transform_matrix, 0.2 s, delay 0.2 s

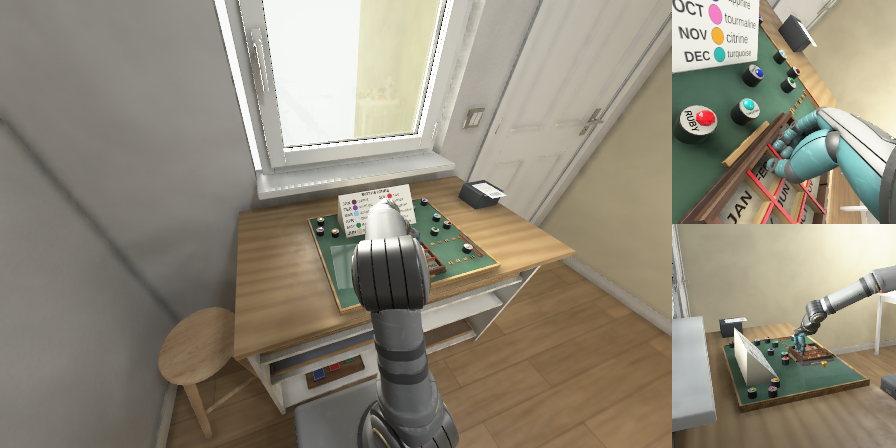R 455 -233 43, -4 -5 -100, 12 -99 4, 11, tips 13 28 104, 18 51 105, 3 52 105. Base. Camera 22 134 569, 75 -22 -63, -28 -96 0
matrix: 0.992 0.119 -0.037 0.455 0.117 -0.992 -0.049 -0.233 -0.042 0.045 -0.998 0.043; gripper: 0.011; thumb: 0.013 0.028 0.104; index: 0.018 0.051 0.105; middle: 0.003 0.052 0.105
base: 0.000 0.000 0.000

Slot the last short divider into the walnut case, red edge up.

matrix: 0.994 0.102 -0.034 0.451 0.101 -0.994 -0.041 -0.268 -0.038 0.037 -0.999 0.074; gripper: 0.012; thumb: 0.013 0.026 0.104; index: 0.018 0.052 0.105
